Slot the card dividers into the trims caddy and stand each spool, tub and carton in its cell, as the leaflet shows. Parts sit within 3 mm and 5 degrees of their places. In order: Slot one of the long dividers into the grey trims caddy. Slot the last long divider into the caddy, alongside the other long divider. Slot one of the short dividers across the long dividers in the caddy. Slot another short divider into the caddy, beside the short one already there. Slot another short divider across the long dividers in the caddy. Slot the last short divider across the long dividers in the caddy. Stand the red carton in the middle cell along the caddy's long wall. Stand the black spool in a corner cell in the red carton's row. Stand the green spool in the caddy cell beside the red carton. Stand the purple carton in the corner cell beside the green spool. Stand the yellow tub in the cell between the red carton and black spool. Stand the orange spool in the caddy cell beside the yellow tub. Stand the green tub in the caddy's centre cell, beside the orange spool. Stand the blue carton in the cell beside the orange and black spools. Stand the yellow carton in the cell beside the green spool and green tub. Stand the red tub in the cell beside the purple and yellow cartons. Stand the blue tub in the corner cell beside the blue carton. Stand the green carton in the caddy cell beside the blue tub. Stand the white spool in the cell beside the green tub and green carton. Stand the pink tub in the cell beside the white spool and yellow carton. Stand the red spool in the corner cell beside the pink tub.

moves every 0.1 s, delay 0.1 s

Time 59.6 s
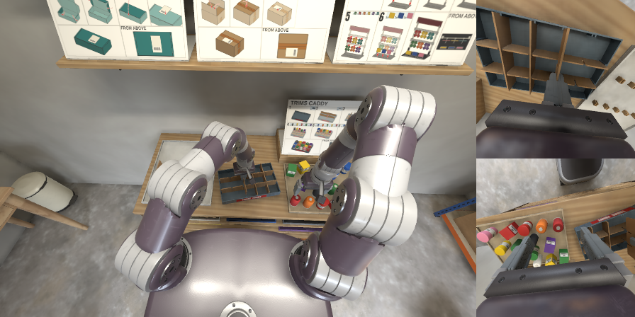C556 R569679328500600500400500504094e562554308 L503709364499600508402501481002e486593325

L499510499
L499510498502500501500
L499510498
L500507498
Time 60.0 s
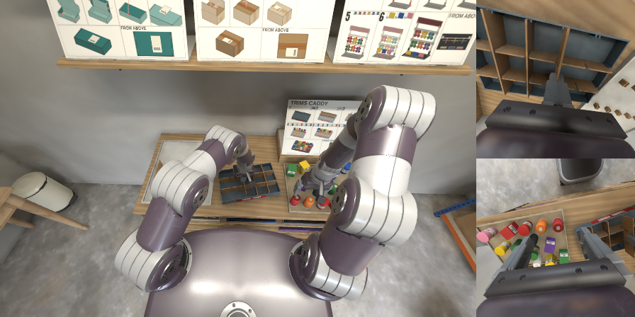C556 R569679328500600500400500504094e562554308 L503713364498599510402500481002e487597325

L500505498499500499500
L499504498498500499500
L499504499498500499500
L499503500497500499500
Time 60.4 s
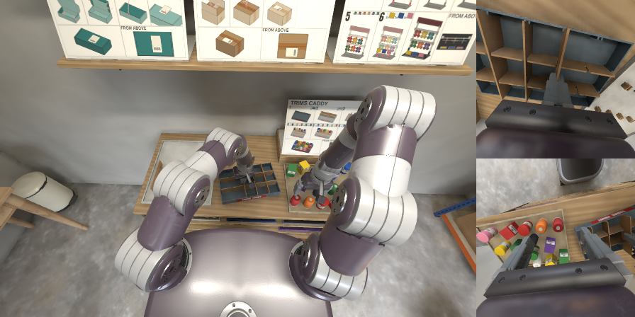C556 R569679328500600500400500504094e562554308 L503715363499600508402500481002e486599326

L499503500496500499500
L499502500497500499500
hold
hold
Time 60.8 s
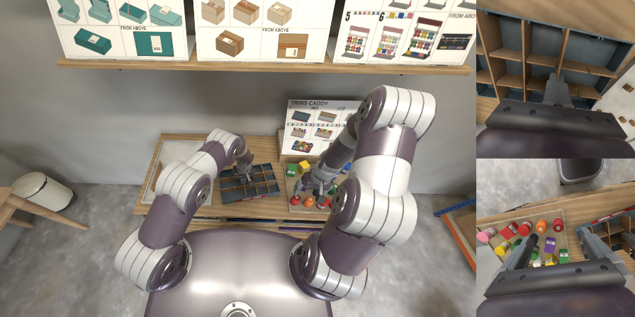C556 R569679328500600500400500504094e562554308 L503717363500600504402500481002e486601327

hold
L499504500499500500500
L499510500498500500500
L499513500
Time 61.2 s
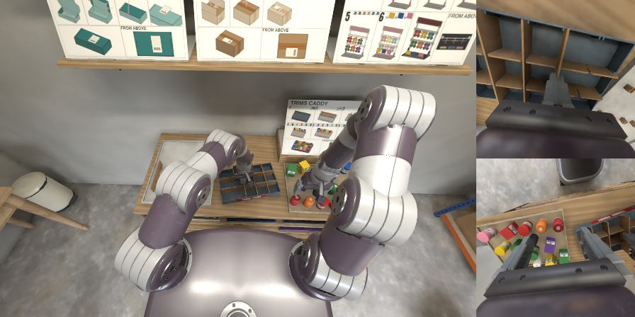C556 R569679328500600500400500504094e562554308 L503719364499600502402500481002e486603328

L499511500
L499508500
L499505500
hold
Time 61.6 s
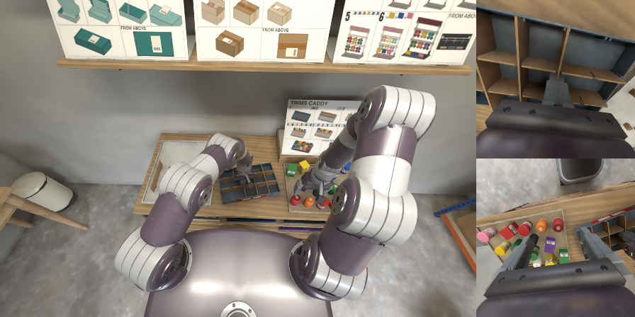C556 R569678328500600500400500504094e562554308 L503723364500600502402500481002e486607329

hold
L499501499
hold
L499501499501500500524
hold
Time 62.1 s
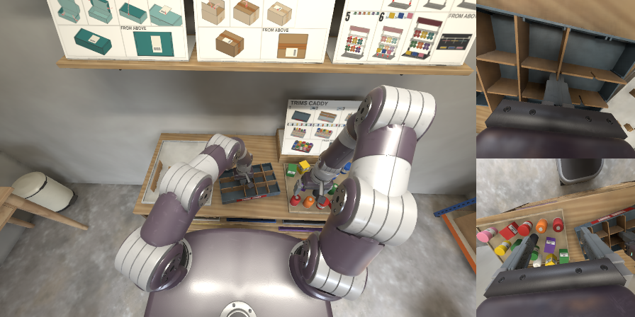C556 R569679328500600500400500504094e562554308 L503723364500600501402500481011e485607329

hold
hold
hold
hold
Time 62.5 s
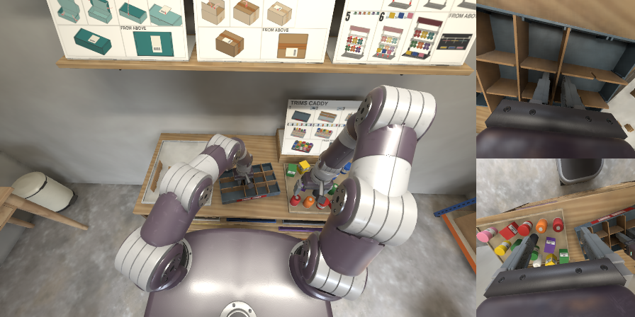C556 R569679328500600500400500504094e562554308 L503723364500600502402500481026e486607329

hold
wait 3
L499493499
L498487499
L498479499
